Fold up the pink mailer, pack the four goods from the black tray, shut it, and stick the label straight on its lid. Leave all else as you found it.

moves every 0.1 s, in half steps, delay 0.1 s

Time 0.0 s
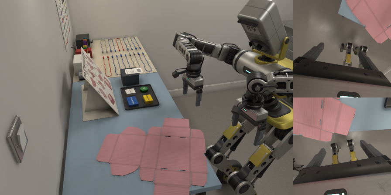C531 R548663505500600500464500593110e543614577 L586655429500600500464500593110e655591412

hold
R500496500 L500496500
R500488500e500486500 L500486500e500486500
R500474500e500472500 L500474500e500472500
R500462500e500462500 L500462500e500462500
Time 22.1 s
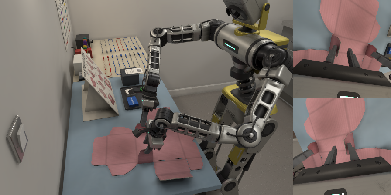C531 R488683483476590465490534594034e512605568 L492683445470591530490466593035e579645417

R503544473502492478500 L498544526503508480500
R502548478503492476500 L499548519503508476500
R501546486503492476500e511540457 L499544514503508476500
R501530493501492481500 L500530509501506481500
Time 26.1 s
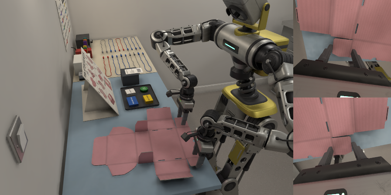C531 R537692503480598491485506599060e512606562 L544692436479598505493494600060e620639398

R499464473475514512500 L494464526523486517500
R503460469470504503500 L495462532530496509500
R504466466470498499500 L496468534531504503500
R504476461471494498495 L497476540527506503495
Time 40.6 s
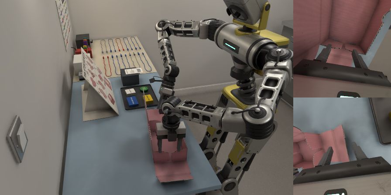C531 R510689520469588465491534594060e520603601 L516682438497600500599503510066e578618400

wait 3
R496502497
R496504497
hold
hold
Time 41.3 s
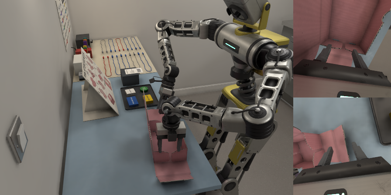C531 R510689520469588465491534594060e520603601 L516682438497600500599503510066e578618400

R496502497
hold
R497504483 L508536498499500494496
R502506458
R505504443
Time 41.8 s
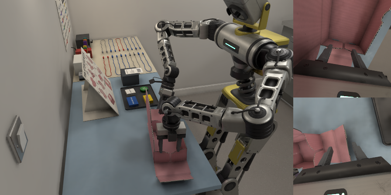C531 R510690516469588465490534594060e518604597 L516682438497600500599503510061e578618400

R504502441e478508444
R502490446e483500452
R500470463e489482472
R500454470e492472482
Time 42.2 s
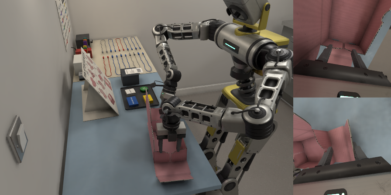C531 R511688507469588465491534594061e515605588 L516682438497600500599503510061e578618400

R500448463e491470475
R502450451e489470463
R502456442e487474452
R503466435e490482441
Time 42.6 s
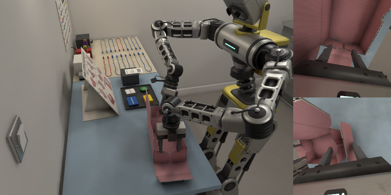C531 R512676497469588465491534594061e512598580 L517682438497600500599503510061e578618400

R503476427e492492431
R501490424e493504433
R499504425e498510430
R496514438499502503495e501514440
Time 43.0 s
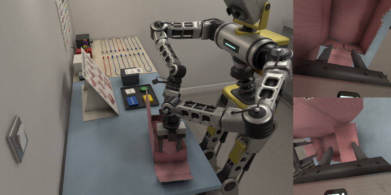C531 R513672482469588465491534594060e511597565 L517682438497600500599503510061e578618400

R492516456498502505500e503514455
R489518472500502509490
R486524476506502510500
R483532482509504511485
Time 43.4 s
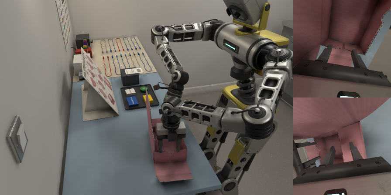C531 R512676475463587468491531595045e512600556 L517682438497600500599503510061e578618400

R482536492509504516500
R480536504505504518484
R476534514501506518500
R476534523501506518486
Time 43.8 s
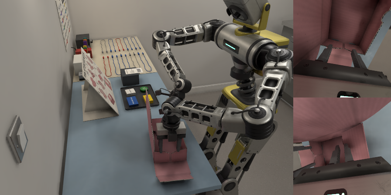C531 R510682475454584472490526596014e513603551 L517682438497600500599503510061e578618400

R477536529499504519500e502520503
R479532528499504519500
R477530529503506519500
R480536530510506513500
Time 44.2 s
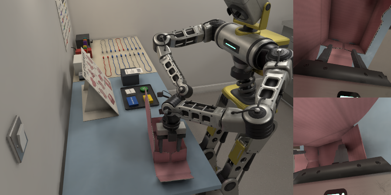C531 R506686478442576471489528595000e514607551 L517682438497600500599503510061e578618400

R481540531519506505500
R482546529523508501500
R505484481490496499500 L495504498500500500500
hold
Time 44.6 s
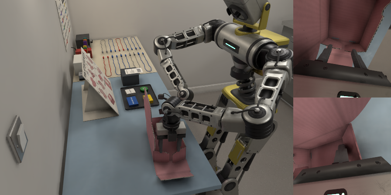C531 R505690482438576480490518598000e515610548 L517682438497600500599503510062e578618400

L496504500
L502506499
R501502497
hold
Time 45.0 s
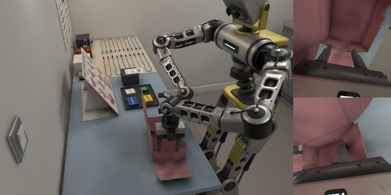C531 R505687479438574472488526596000e514609551 L516681438497600500599503510062e578618400

R497502504502498495500 L503512501499498498500
R494504510502494487500 L503520505500496496500
R490504515500496488500e494484522 L505524509500494496500
R486506517502498495500 L506530510500496496500
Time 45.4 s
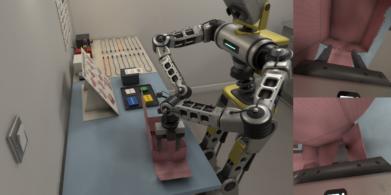C531 R505687480444577470487527595000e513607554 L516681439498600500599502513062e577618401

R486512519503502505500 L507530508
R483518523505504513500 L509530504501500493500
R484522520511504512500
R490520510516502507500
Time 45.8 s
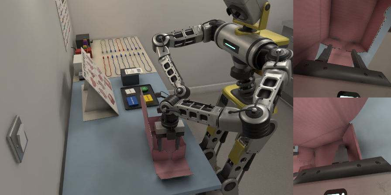C531 R503689483440575472486525596000e513608555 L516682440498600500599502514061e577618401

R493524508516502505500
R493530504513502502500
R494532501508502502500 L506530499
R494534501504500503500
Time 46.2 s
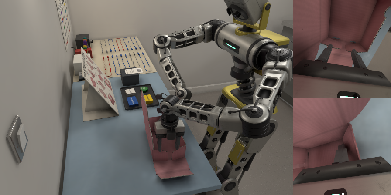C531 R503691484438576481487513598000e514609550 L516682440498600500599502514061e576618401

R493534499
hold
hold
hold
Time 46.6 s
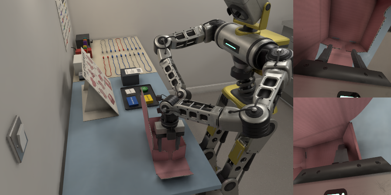C531 R503692484440578484486510599000e515609548 L516682440498600500599502514061e576618401

hold
L506530499
hold
hold
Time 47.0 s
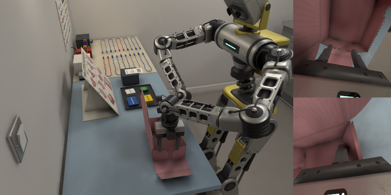C531 R503693484439578484487510599000e515610548 L516682440498600500599502514061e576618401

hold
R490512503497498506500e500500500 L506534499
R489504504498496505500 L506536499
R487502510504496507500
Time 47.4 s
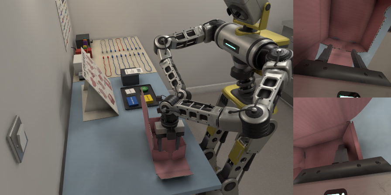C531 R503693484439578484486509599000e515609548 L516682440498600500599502514061e576618401

R484504516508498507500
R485506515515498506500
R486508517519500505500
R490506515524500505500
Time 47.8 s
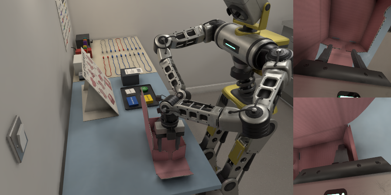C531 R501693487437577490484500599000e515608547 L516682440498600500599502514061e576618401

R492504514524500507500
R492502514518500504500
R493500513510500501500
R492500511
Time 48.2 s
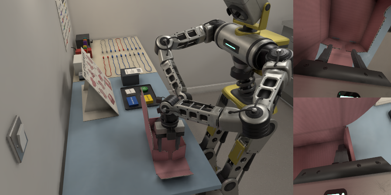C531 R501693489435576501484485598000e516608543 L516682440498600500599502514061e576618401

R494502510
R494508510
R494518510
R493522508e502526508
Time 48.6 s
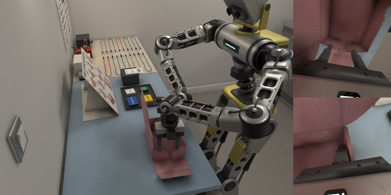C531 R501693490435576501484485598000e516608543 L516682440498600500599502514061e576618401

R494530510e502534512
R494534510e504530507
R494538510e504522500
R494536510
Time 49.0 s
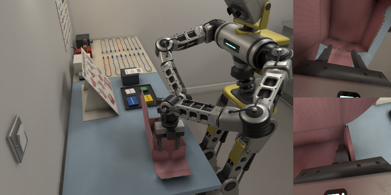C531 R501694490435576501484485597000e516611544 L516682440498600500599502514060e576618401

R493536508
hold
R491536509
hold
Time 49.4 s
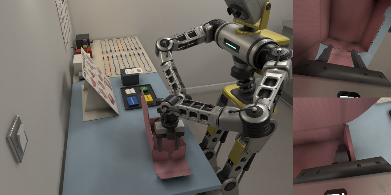C531 R501695490436577502483484597000e516611544 L516682440498600500599502514060e576618401

hold
R496524505 L506516499
R499516503 L506498494502494495500
R499514503 L508484477508472498500
L510472460517448502500
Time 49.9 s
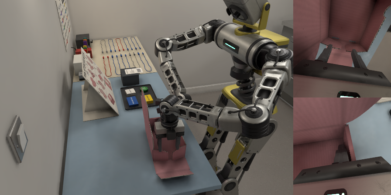C531 R501695490437578502483484597000e516611544 L516681440500600501599500515062e577618401

L511480453525426504500
L508494452530412504500
L508500452531406503500e571496467
L508500452532404505500e573492471
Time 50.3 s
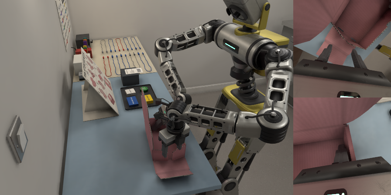C531 R501695490437577502483484597000e516611544 L519677429491598518573494568062e592617393

L508500452532404505500e573492475
L509502454532406505500e573490480
L506508458531410503500
L505520460527420503500
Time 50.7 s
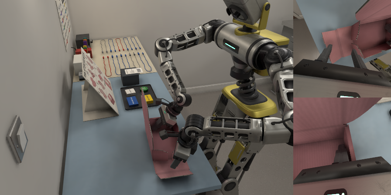C531 R501695490437577502483484597000e516611544 L521677419471592527513475596062e608615388

L505552472517452502500
L502576483505482502500
L501562493
L500528496
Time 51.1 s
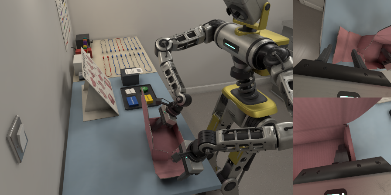C531 R501695490436577502484484597000e516611544 L522688414461588526484466593062e611618389

L499508498
hold
hold
hold
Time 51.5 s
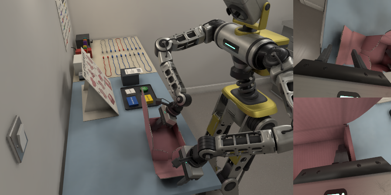C531 R501695490436577502484484597000e516611544 L522690414461588526485466593062e611619389

hold
L498500501
L499498503
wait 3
L493502524502502499500
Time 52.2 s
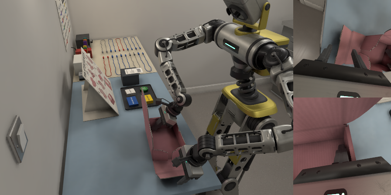C531 R501695490436577502484484597000e516611544 L522690414461588526485466593062e611618389

L487502551
L486502561
L488498557500500500497
L493482545
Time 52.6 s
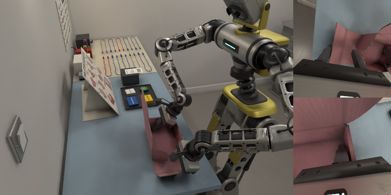C531 R501695490436577502484484597000e516611544 L520689423461588526485466593062e607621390

L497466536
L493450529500500500500e491482496
L492448539
L491452553
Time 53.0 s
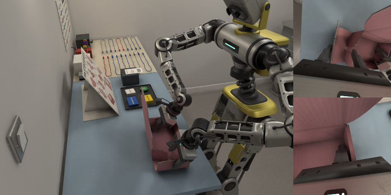C531 R501695490436577502484484597000e516611544 L519681431461588526485466593060e605618390

L491458562
L489470568
L488482573
L483498573
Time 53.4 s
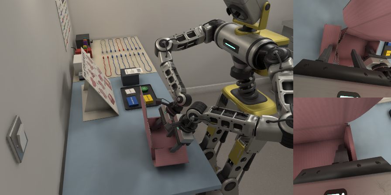C531 R501695490436577502484484597000e516611544 L517673442461588526486466593060e600619391

L482508567500500500496
L486512549499500503500
L489514529498498505490
L486520519493498508500
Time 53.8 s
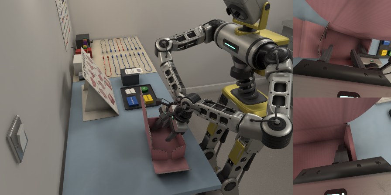C531 R501695490436577502484484597000e516611544 L514674456461588526486466593056e591624395

L484526516489496509485
L484530509488496511500
L485532497487496514485e498516508
L485532485491494517500e510514501
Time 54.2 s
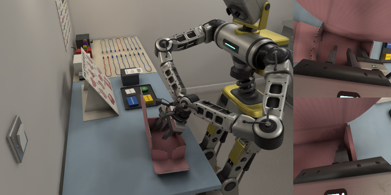C531 R501695490436577503484484597000e516611544 L511679459454587519486472595031e588628399

L485532476496494518485e521514497
L487532468498496517500
L488532466498496517500
L491528471496496518500
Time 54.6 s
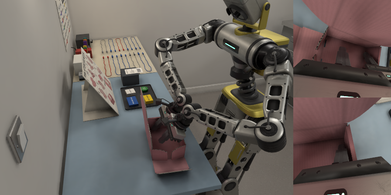C531 R501695490436577503484484597000e516611544 L508686454442580513486474596000e593631398

L493522474493496516500
L496518484487496510500
L498516492485498502500
L497518499486500499500
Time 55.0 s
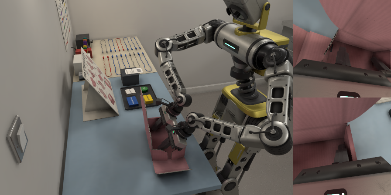C531 R501695490436577503484483597000e516611544 L507690449434575507485478597000e596634399

L497518499488500500500
L499518503493500499500
L502518503496500497500
L502516503
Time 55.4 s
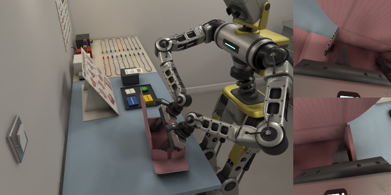C531 R501695490436577503484484597000e516611544 L506693449435576500486487598000e593636401

hold
hold
L504510503501498502500
hold
